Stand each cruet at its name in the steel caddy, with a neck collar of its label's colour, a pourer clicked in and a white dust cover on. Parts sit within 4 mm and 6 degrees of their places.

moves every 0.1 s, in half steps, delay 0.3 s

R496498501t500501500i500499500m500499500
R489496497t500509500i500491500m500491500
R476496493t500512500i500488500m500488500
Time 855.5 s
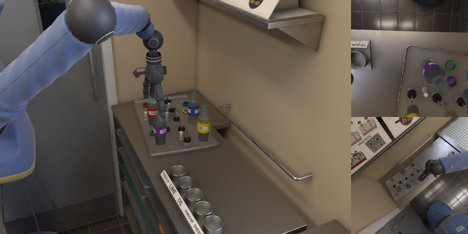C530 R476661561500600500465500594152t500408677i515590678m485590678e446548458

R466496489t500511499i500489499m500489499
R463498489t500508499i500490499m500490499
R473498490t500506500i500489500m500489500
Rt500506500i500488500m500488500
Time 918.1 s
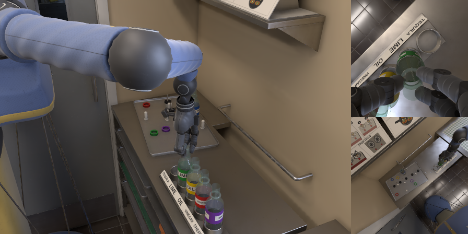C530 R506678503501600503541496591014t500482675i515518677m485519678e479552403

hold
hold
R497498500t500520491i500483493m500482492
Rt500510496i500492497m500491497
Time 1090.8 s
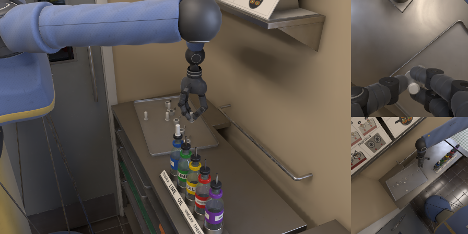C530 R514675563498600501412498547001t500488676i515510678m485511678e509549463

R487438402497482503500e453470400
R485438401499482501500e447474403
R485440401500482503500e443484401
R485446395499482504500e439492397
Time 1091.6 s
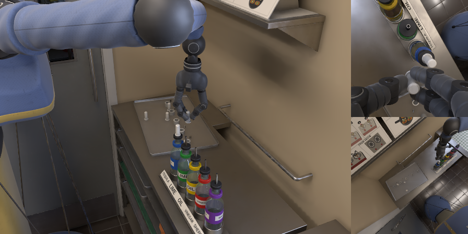C530 R509651521496600501403496522001t500488676i515510678m485511678e488538419

R496526479e490496490
hold
hold
R496496501
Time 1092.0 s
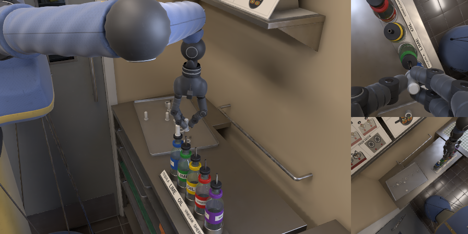C530 R508650505495600501401495513001t500488676i515510678m485511678e479539405

hold
hold
hold
R497498500
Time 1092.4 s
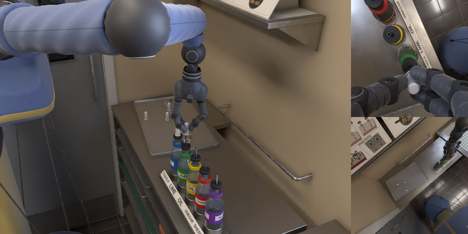C530 R508652504495600500401495513001t500488676i515510678m485511678e479538406

R499500499
R499502499
R497504500
R496506501
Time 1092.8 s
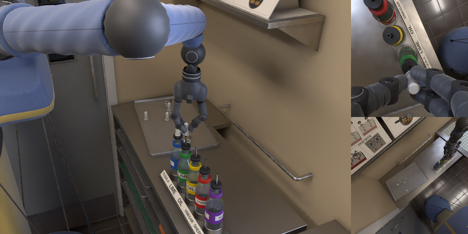C530 R507653504495600500401495513001t500488676i515510678m485511678e479538405

R496508501
R496508501500498500500
R496510501
R497510503
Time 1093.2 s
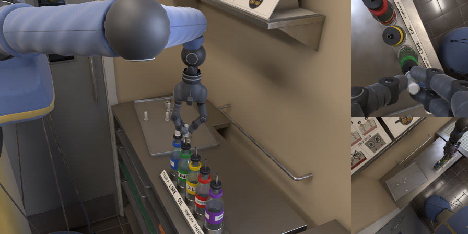C530 R508654503495600500401495513001t500488676i515510678m485511678e479538405

R497508503
R497508500
R497508500
R496508501
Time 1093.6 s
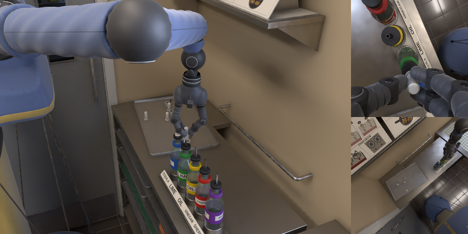C530 R508657503494600500401494512001t500488676i515510678m485511678e479540406

R497508503
R497508503
R497508500
R497510500
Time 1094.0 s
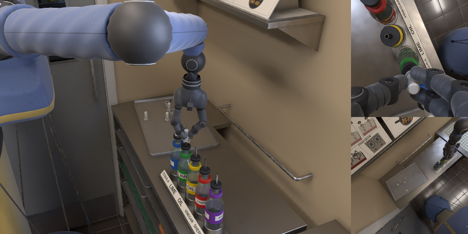C530 R507659503494600500401494512001t500488676i515510678m485511678e480541406

R496510501
R496508501
R497506503e500498500
R497506503
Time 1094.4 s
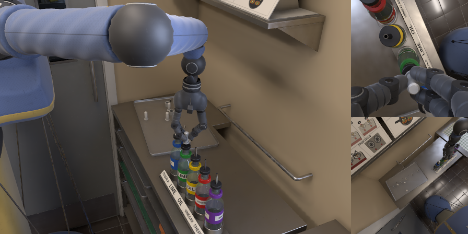C530 R508662503494600500401494512001t500488676i515510678m485511678e480542406

R497504503
R497504500
R497504500
hold
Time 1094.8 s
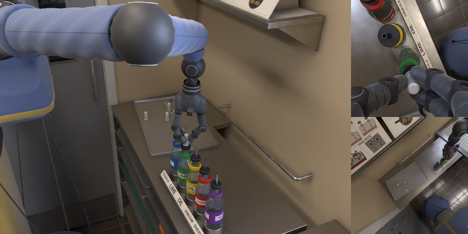C530 R508664504494600500401494512001t500488676i515510678m485511678e481542407

R497496500
hold
R497498503
hold
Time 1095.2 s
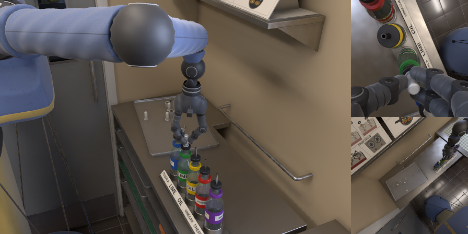C530 R508665503494600500401494512000t500488676i515510678m485511678e481542407

hold
hold
R496496501m500494498
Rt500504498i500498499m500497499
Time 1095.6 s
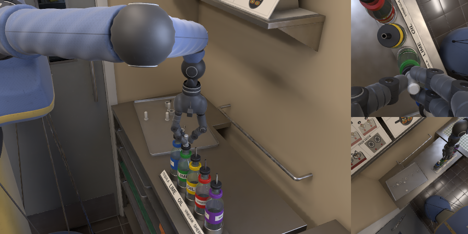C530 R508664503494600500401494512000t500488676i515510678m485511678e481542407

Rt500496499i500506499m500504499
R499496501t500490500i500511500m500510500
Rt500489500i500512500m500510500
Rt500492501m500508501
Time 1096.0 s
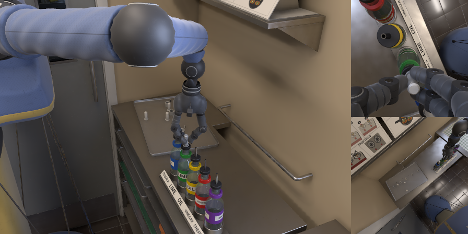C530 R507664503494600500401494512002t500487676i515510678m485512678e481542407

R496496501t500497500i500504500m500503500
Ri500501500
hold
hold
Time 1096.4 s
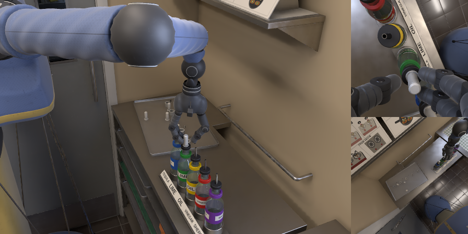C530 R508664503494600500401494512023t500476676i515522678m485522678e481542407

R497474503
R497452506
R493438527
R488440552499496499500
R485448581499494499500e536460563
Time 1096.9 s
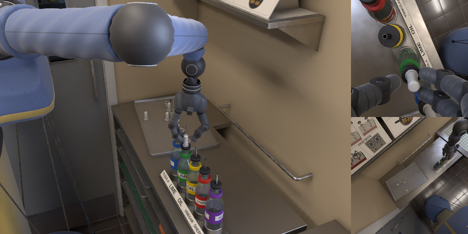C530 R508661503495600500401495512024t500476676i515523678m485522678e480542406

R482464600500494500500e544462578
R482488609500494500500e550476586
R481504610501492499500e551490593
R479518606501492499500e550502595
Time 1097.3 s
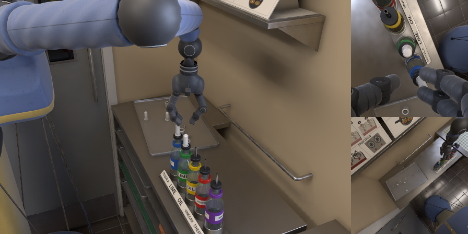C530 R506650515496600500401496509024t500476676i515523678m485522678e484535413

R479528603501494499500e549512596
R479538601501494499500e546518596
R481542602501494499500e543524599
R482546600501494499500e537524599
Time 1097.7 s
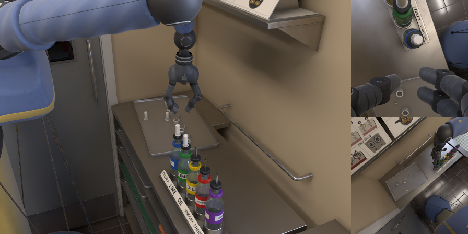C530 R502652538496600499400496504024t500476676i515523678m485522678e495530434

R482548598501494499500e533530595
R482550598503492497500e529534596
R482552595503492497500e525538597
R482552595503494497500e520540596
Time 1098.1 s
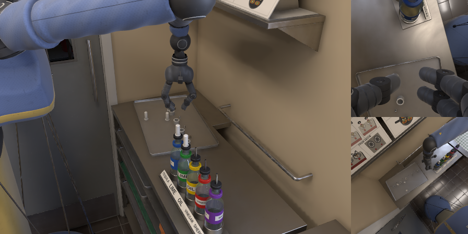C530 R499662559497600499400497500024t500476676i515523678m485522678e505534458

R483550596501494499500e517542596
R482550598501494499500e512542602
R482552598503494497500e508544598
R482552598503494497500e503544596
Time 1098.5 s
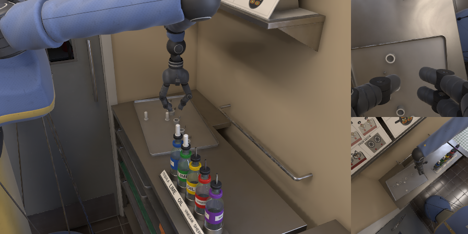C530 R496673579498600499400498495024t500476676i515523678m485522678e510540480

R483550596503494497500
R483550596501492499500
R483550596500492497500
R483550596501494496500e485540598
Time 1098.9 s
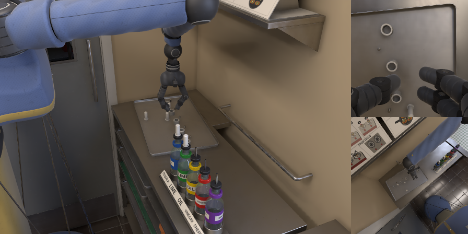C530 R492684600498600499401498490024t500476676i515523678m485522678e512548502

R482550595503494497500
R483546588503494497500
R488540575
R489530559500496497500
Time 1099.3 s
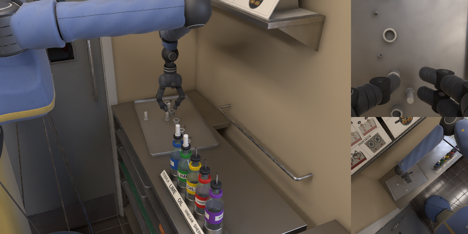C530 R489696620499600499401499485024t500476676i515523678m485522678e510557524

R492520542
R493510524
R497504508
hold
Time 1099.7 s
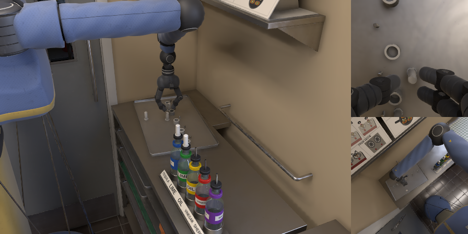C530 R487704635500600499402499482024t500476676i515523678m485522678e505565540

hold
R497510500
R497522500
R497532500
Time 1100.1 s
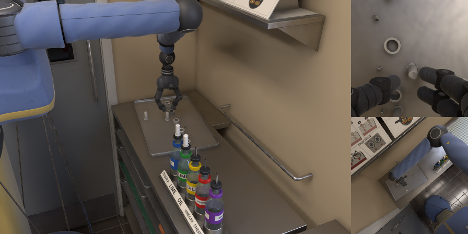C530 R487705636500600499402500482024t500476676i515523678m485522678e504567543

R497536500
R496534499e497524503
R497528497t500503500i500497500m500496500e497518506
R499520499501500499500t500504500i500496500m500495500
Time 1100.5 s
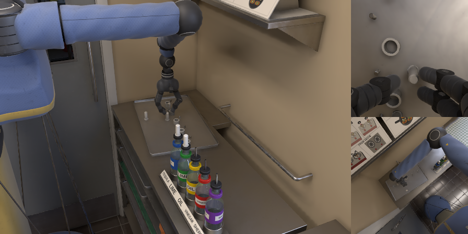C530 R487710636500600499402500482024t500476676i515523678m485522678e504570544

R497514500t500504500i500496500
R497508500t500504500i500496500m500495500
Rt500504500i500496500m500495500
Rt500504500i500496500m500495500
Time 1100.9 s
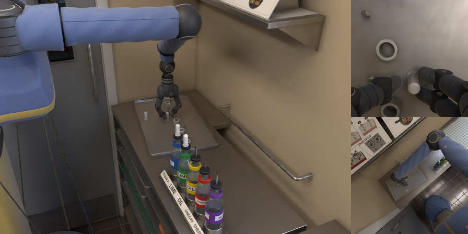C530 R486716636500600500402500482017t500479676i515520678m485519678e504573544

Rt500504500i500496500m500495500
Rt500504500i500496500m500495500
Rt500504500i500496500m500495500
Rt500499500i500495500m500500499
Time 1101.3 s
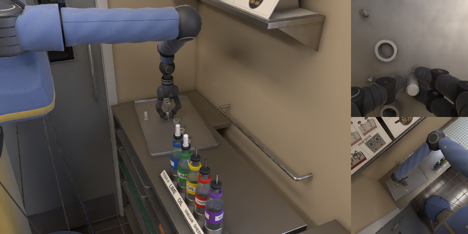C530 R486717636500600500402500482008t500484676i515515678m485513678e504574544

Ri500495500m500501499
Ri500494500
Rt500505499i500499499m500497500
R499494501t500507498i500498498m500495499
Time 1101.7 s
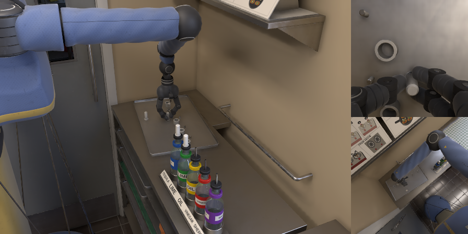C530 R486717636500600500402500482004t500485677i515512678m485511678e504574544

R499476499t500506498
R500456492i500496498
R508444466t500505498i500495498m500495498
R519444438499500501500
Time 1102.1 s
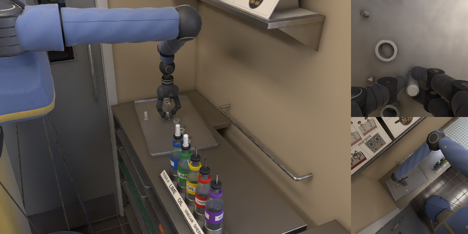C530 R487716636500600500402500482003t500486677i515511678m485511678e504574544

R526450414m500494498e526458416
R529454405t500506498e525460407
R531456401t500507498i500495498m500493498e522462401
R531456401499498501500t500507497e518462400
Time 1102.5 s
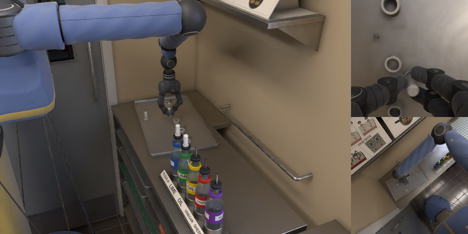C530 R490706627500600500402500482002t500486676i515510678m485511678e507567536

R529458402497498503500t500508497e514462401
R528458401e509464397
R528458401e505468395
R531456401499500501500e500466398
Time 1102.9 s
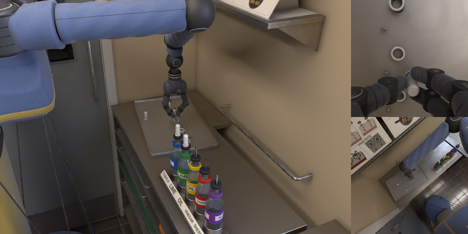C530 R496697606500600500402500481001t500487676i515510678m485510678e511558515

R529456402e495466400
R529456402497498503500e492470397
R531456401e488472395
R531456404e483470401
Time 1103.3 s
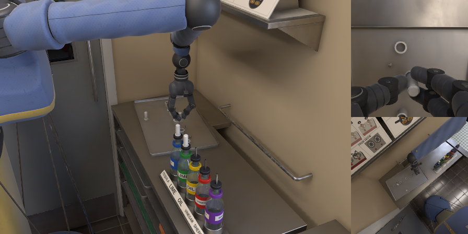C530 R503689585499600500402499481001t500487676i515511678m485510678e512550493

R529458402499500501500e478474403
R529456402e474474401
R531456401499498501500e471478404
R528458401e467480403
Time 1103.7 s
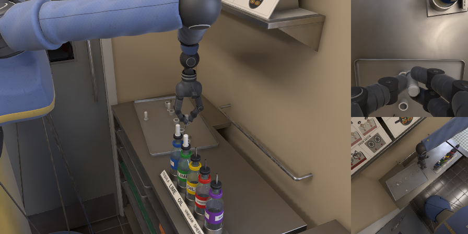C530 R510680564498600500402498480001t500487676i515511678m485510678e510543471

R525456401e463480404
R522454401e460482410
R518456400497500503500e459486411
R514456398e454490410
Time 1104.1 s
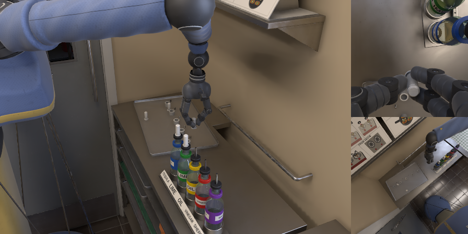C530 R517671542497600500402497479001t500487676i515511678m485510678e503537450

R508456398e450494411
R500456398497498500500e446496410
R488458398e442500411
R481460400e437504410
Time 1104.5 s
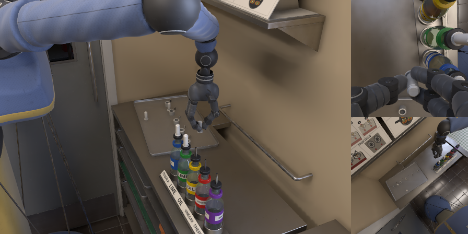C530 R521662521496600499402496479001t500487676i515511678m485510678e494534429

R476466408499500501500e440510421
R476474420
R480490438
R486504458
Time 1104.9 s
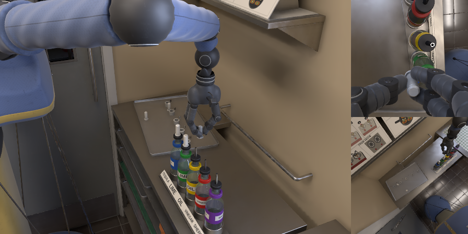C530 R519654499496600499403496478001t500487676i515511678m485510678e480533409

R493506482
hold
hold
R497496500
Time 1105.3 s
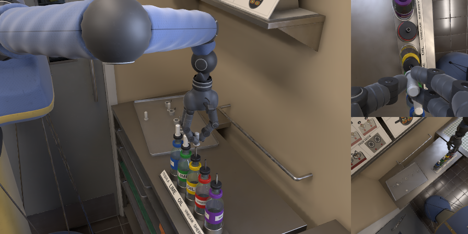C530 R516653487496600499403496478001t500487676i515511678m485510678e471537397

R496496499
R494498497506500503500
R494500497510498504500
R496502499508500503500
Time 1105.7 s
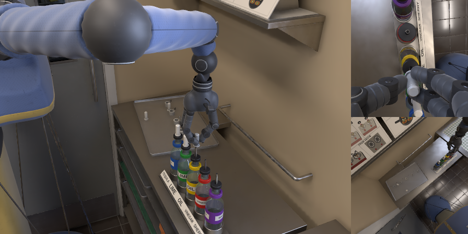C530 R516654487496600498403495478001t500487676i515511678m485510678e471537397

R496504501
R496506504
R497508503
R497508503
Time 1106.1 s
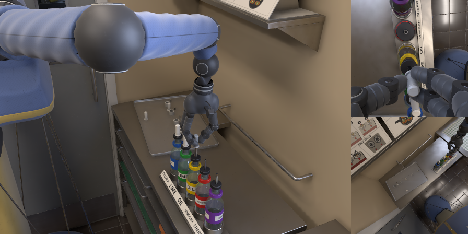C530 R515654486494600504403494478001t500487676i515511678m485510678e468539394

R496508501
R496508501
R497508500
R497508500
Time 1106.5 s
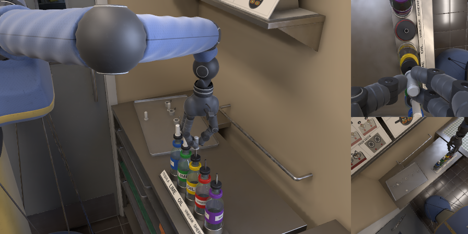C530 R515657487494600504403495478001t500487676i515511678m485510678e468540394

R497508503
R497508503
R497508503e501500501
R496510501
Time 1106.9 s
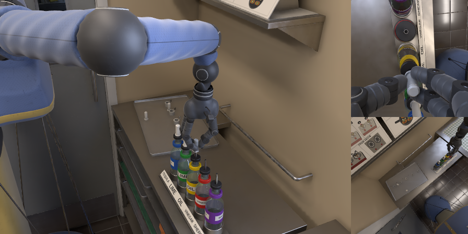C530 R515659486493600504403494478001t500487676i515511678m485510678e469541394

R496508501
R497508500
R497508500
R496508501
